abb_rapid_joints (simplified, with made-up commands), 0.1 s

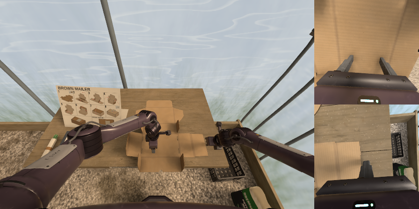R joints 36 58 -75 83 -34 -25 96, 473 -336 849, 31 1 -95, 1 -100 0, 0. L joints 52 5 -87 48 -62 -26 36, 470 22 829, 0 0 -100, -100 -1 0, 80. Torso joints 917. Base. Head 0 49. Camera 128 -1 1625, 65 0 -76, 0 -100 0
T_ROB_R: MoveAbsJ [35.9,57.7,-74.6,83.4,-33.9,-24.9,96.0], v10, fine, tool0;
T_ROB_R: g_MoveTo 0.0;
T_ROB_L: MoveAbsJ [52.2,4.5,-87.4,47.6,-62.1,-26.4,36.1], v10, fine, tool0;
T_ROB_L: g_MoveTo 79.9;
Set_torso [917.0];
Set_base [0.0,0.0,0.0];
Set_head [0.0,49.3];

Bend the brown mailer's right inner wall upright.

T_ROB_R: MoveAbsJ [36.2,57.3,-74.5,82.8,-34.4,-24.8,96.0], v30, fine, tool0;
T_ROB_R: g_MoveTo 0.1;
T_ROB_L: MoveAbsJ [51.6,3.3,-88.0,44.9,-60.6,-25.7,34.7], v150, fine, tool0;
Set_torso [915.6];
Set_base [0.0,-0.2,0.0];
